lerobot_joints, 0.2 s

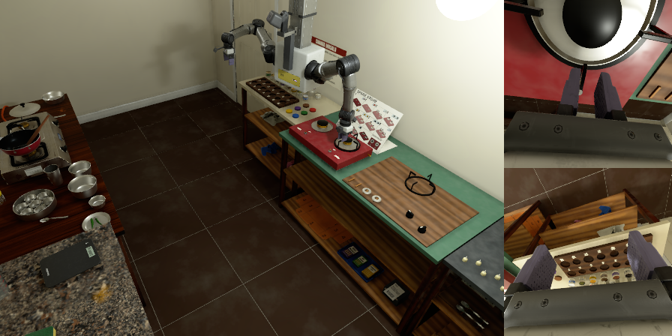R joints 69 124 -64 132 104 -88 28, 199 -530 1138, 0 0 -100, -29 -96 0, 94. L joints -36 135 -58 133 -56 -14 -23, 132 531 927, 0 0 -100, 17 99 0, 22. Torso joints 375. Base. Camera 1761 1524 2165, -51 -59 -63, -75 66 -1
{"right_j1.pos": 68.6, "right_j2.pos": 123.7, "right_j3.pos": -63.6, "right_j4.pos": 132.1, "right_j5.pos": 104.3, "right_j6.pos": -88.1, "right_j7.pos": 27.7, "right_grip.pos": 100, "left_j1.pos": -35.9, "left_j2.pos": 134.5, "left_j3.pos": -58.4, "left_j4.pos": 133.3, "left_j5.pos": -56.1, "left_j6.pos": -13.9, "left_j7.pos": -22.5, "left_grip.pos": 23, "t1.pos": 374.7, "forward.pos": 0.0, "left.pos": 0.0, "turn_left.pos": 0.0}

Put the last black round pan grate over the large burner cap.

{"right_j1.pos": 68.6, "right_j2.pos": 123.8, "right_j3.pos": -63.5, "right_j4.pos": 132.1, "right_j5.pos": 104.3, "right_j6.pos": -88.2, "right_j7.pos": 27.7, "right_grip.pos": 100, "left_j1.pos": -24.7, "left_j2.pos": 132.0, "left_j3.pos": -64.7, "left_j4.pos": 130.0, "left_j5.pos": -65.8, "left_j6.pos": -5.8, "left_j7.pos": -17.6, "left_grip.pos": 23, "t1.pos": 374.1, "forward.pos": 0.1, "left.pos": 0.2, "turn_left.pos": 0.0}
